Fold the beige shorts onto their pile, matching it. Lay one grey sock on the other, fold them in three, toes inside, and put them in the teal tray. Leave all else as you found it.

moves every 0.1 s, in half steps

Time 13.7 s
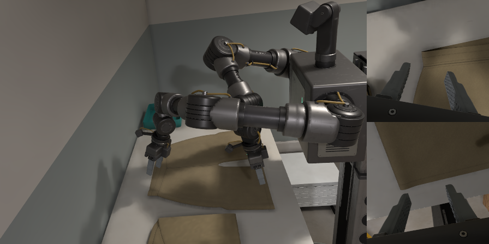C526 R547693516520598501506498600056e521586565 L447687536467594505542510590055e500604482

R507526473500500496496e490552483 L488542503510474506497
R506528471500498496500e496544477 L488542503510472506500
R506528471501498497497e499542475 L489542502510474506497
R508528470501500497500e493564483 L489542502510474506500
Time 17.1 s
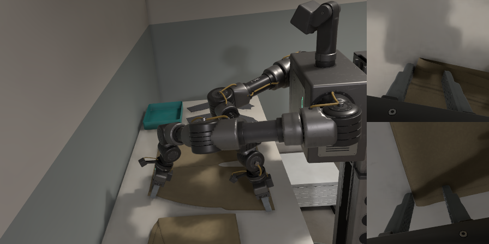C526 R550714504526597502504497600046e519633559 L442714538458591505505496600046e500627486

R500504500
R500504500502500499493 L500506500500500500493
R499504503
R499504503500500500490 L500506500499500498493
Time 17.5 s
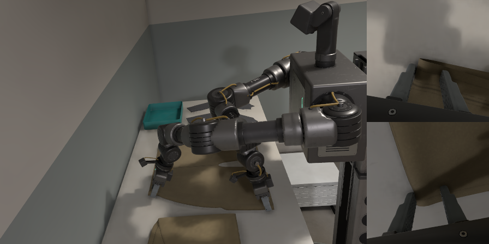C526 R550714504526597502504497600036e519633559 L442714538457590506505496600034e500627485

R500504504 L500506500
R500504504502500499492 L498508501497500499495
R500504504 L499506503
R500504504500500500496 L500506500500500500494
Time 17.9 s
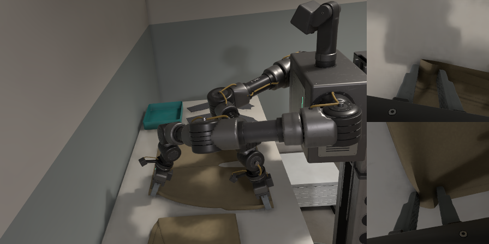C526 R550714505526597502504496600025e519633559 L442713539458590506505496600024e500627486

R499504505 L499508503
R499504503500500500494 L500508500499500498495
R500506504 L500508500
R499504503500500500494 L500508500497500499494
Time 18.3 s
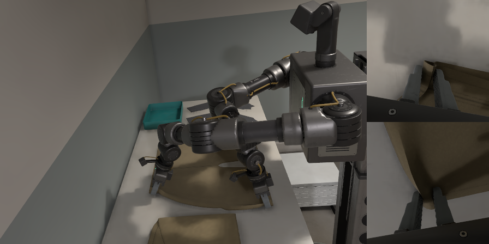C526 R550714506525597502504496600014e518633560 L442713539458591506505496600015e500627487

R499504503 L498506501
R499506503499500498496 L498508501500498500495
hold
R500504504500500500494 L499508503500500500494
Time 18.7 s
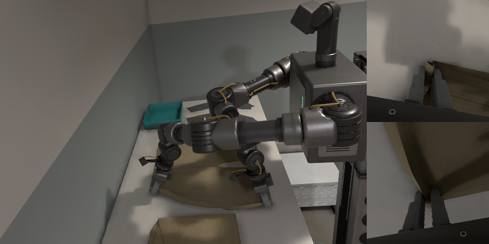C526 R550714506526597502504497600006e518633561 L442713540457590506504496600010e501628487

R499504505502500499494 L499506503499500498494
R499504505 L499508503499500498495
R499506505 L499508503500500500495
L500506504498500501495
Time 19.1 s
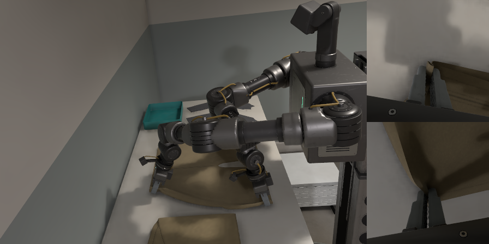C526 R550714506526597503504496600005e518633561 L442713540458590505504496600009e501628488

R500504504500500500490
hold
hold
L498508501
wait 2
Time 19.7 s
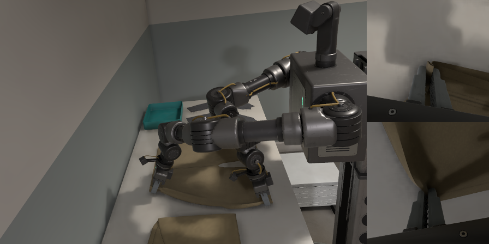C526 R550714507526597502504496600004e518633561 L442713540457590505504497600009e501628489

R499498505 L499504503
R499488510e493480508 L499500503
R498476517e489462513 L499494505502500499500
R500466521e488450516 L500486507
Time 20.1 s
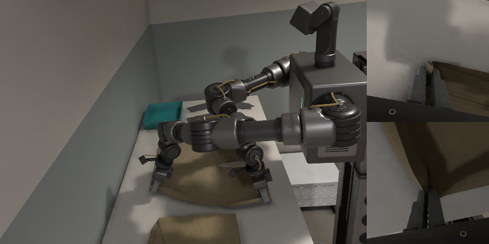C526 R550710509526597502504496600004e517629563 L442712541458591505504496600008e501627489

R500460523e489440520 L500482507
R501458525e489438520 L501482506501500502500
R500458528e490442522 L500480507
R501460530e490452527 L500480507
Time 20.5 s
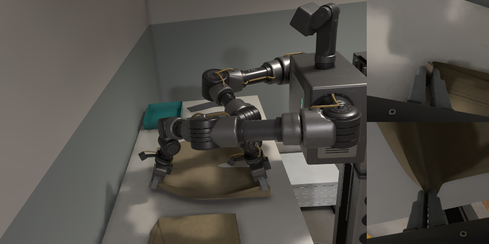C526 R550701515525597502504497600004e514617567 L442708542457590506504495600008e501625489

R501462530 L499480510501502502500
R502466531 L503488510
R499466531499500498500 L501482509
R499468531 L499482510
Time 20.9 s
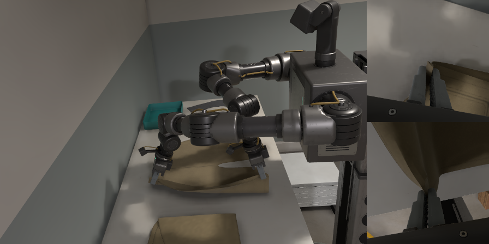C526 R550695521526597502504497600004e513610574 L442705544457590507505495600008e501622490

R500468532500500500500e497464532 L499484510503500501500
R499470535e500446532 L502484511
R500470537499500503500 L502484511501500502500
R502470536 L500482512
